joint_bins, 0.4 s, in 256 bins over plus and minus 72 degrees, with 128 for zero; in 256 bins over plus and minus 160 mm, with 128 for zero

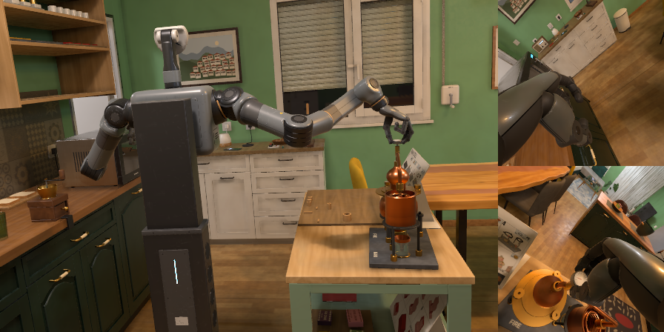R joints -48 52 62 100 40 -87 57, 119 -804 1178, -2 2 -100, -11 -99 -2, 26, tips 17 25 123, 25 67 125, 6 67 124, -14 43 56. L joints 10 38 10 126 39 -97 13, 521 351 1166, 0 0 -100, -100 9 0, 17, tips 17 -23 108, 26 -69 109, 6 -44 75, -13 -40 67. Torso joints 810. Base. Camera -1628 -485 1464, 97 13 -20, 12 -99 -8

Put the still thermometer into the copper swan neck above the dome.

128 128 128 129 128 128 128 28 127 125 130 128 129 128 128 128 128 128 128 128 128 128 128 128 128 128 128 45 128 128 128 128 128 128 128 128 128 128 128 128 128 128 128 128
